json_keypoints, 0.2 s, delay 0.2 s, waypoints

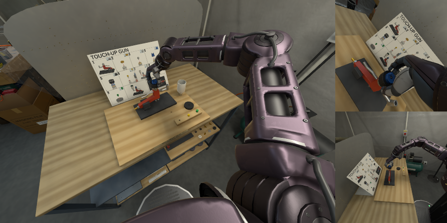R 598 -109 1036, -1 -1 -100, 86 51 -1, 45, tips 13 11 104, 20 68 105, 5 68 105, -8 34 55, -18 33 50. Base. Camera 124 -26 1380, 61 -20 -77, -31 -95 0
{"arm": {"points": [598.2, -107.5, 1155.7, 569.9, -125.5, 1036.1, 625.3, -92.3, 1035.4], "thumb": [12.6, 10.7, 104.3], "index": [20.0, 67.9, 105.1], "middle": [4.7, 67.7, 105.1], "ring": [-8.5, 34.1, 55.4], "little": [-18.2, 32.8, 50.3]}, "base": [0.0, 0.0, 0.000]}

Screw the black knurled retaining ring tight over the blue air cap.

{"arm": {"points": [598.6, -108.4, 1154.9, 590.7, -134.9, 1034.9, 606.8, -81.8, 1035.0], "thumb": [12.6, 15.7, 104.4], "index": [20.0, 62.9, 105.1], "middle": [5.7, 62.7, 105.1], "ring": [-8.3, 34.3, 55.3], "little": [-18.0, 32.8, 50.4]}, "base": [0.2, -0.1, 0.000]}
